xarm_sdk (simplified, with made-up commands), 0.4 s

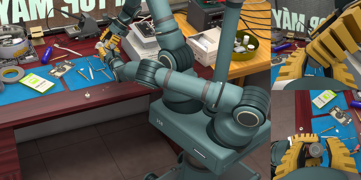R 74 -601 952, 60 -17 -78, -28 -96 0, 42. L 72 -599 919, -31 -95 0, -95 31 0, 29. Camera 1129 789 2053, -53 -59 -62, -76 65 3
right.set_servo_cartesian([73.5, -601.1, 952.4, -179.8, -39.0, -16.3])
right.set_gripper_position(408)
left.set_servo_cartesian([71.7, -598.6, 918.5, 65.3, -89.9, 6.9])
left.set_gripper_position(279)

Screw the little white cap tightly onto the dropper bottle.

right.set_servo_cartesian([68.7, -599.3, 959.4, -179.8, -39.0, -16.2])
right.set_gripper_position(397)
left.set_servo_cartesian([71.6, -598.6, 918.6, 102.9, -89.8, -30.8])
left.set_gripper_position(220)
